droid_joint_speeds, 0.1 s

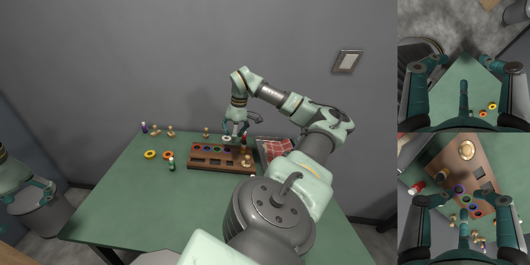R joints 95 111 -78 107 -138 134 79, 206 -626 144, 1 -3 -100, 68 74 -2, 43, tips 0 -30 147, 25 15 146, -26 15 147. L joints 106 1 -93 76 -124 118 39, 533 -42 183, 16 13 -98, 98 6 17, 67, tips 0 41 146, 36 -21 147, -36 -21 146. Torso joints 261. Base. Head -60 34. Camera 68 -80 535, 41 -71 -57, -87 -50 0

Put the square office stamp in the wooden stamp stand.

[-0.16, -0.41, 0.10, -0.52, -0.08, -0.11, -0.12, 0.69, 0.000, 0.000, 0.000, 0.000, 0.000, 0.000, 0.000, 0.000, 0.000, 0.00, 0.00, 0.00, 0.01, 0.00, 0.00, 0.01, 0.53, 0.000, 0.000, 0.000, 0.000, 0.000, 0.000, 0.000, 0.000, 0.000, 0.000, 0.000, 0.000, 0.00, 0.00, 0.00]
